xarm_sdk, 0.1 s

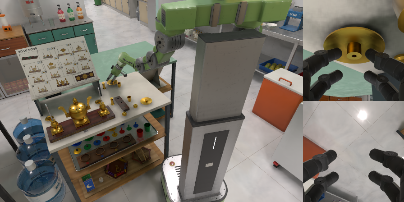R 391 -465 210, 22 -10 -97, 42 91 0, 45, tips 18 -31 147, 18 31 147, -18 30 147, -18 -31 147. L 644 534 32, 24 52 -82, -91 42 0, 32, tips 19 24 147, 18 -24 147, -18 -24 146, -18 24 146. Base. Camera -830 454 901, 78 -14 -61, -19 -98 -3
right.set_servo_cartesian([390.8, -464.5, 210.4, -180.0, 14.1, 155.3])
right.set_gripper_position(306)
right.move_thumb(18.4, -30.8, 146.5)
right.move_index(18.4, 30.6, 146.5)
right.move_middle(-18.4, 30.5, 146.6)
right.move_ring(-18.4, -31.2, 146.6)
left.set_servo_cartesian([643.6, 534.3, 32.1, -179.9, 35.0, -114.7])
left.set_gripper_position(216)
left.move_thumb(18.6, 23.8, 146.7)
left.move_index(18.4, -24.2, 146.7)
left.move_middle(-18.4, -24.0, 146.4)
left.move_ring(-18.4, 24.2, 146.4)
base.move(0.0, 0.0, 0.0)

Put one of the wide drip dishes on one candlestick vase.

right.set_servo_cartesian([391.1, -464.5, 210.1, -179.9, 14.1, 155.3])
right.set_gripper_position(309)
right.move_thumb(18.4, -31.0, 146.6)
right.move_index(18.4, 30.9, 146.6)
right.move_middle(-18.4, 30.8, 146.6)
right.move_ring(-18.4, -31.5, 146.6)
left.set_servo_cartesian([643.7, 535.1, 30.1, -179.9, 34.9, -114.7])
left.set_gripper_position(213)
left.move_thumb(18.5, 23.1, 146.6)
left.move_index(18.4, -22.7, 146.6)
left.move_middle(-18.4, -23.1, 146.5)
left.move_ring(-18.4, 23.3, 146.4)
base.move(0.0, 0.1, 0.0)
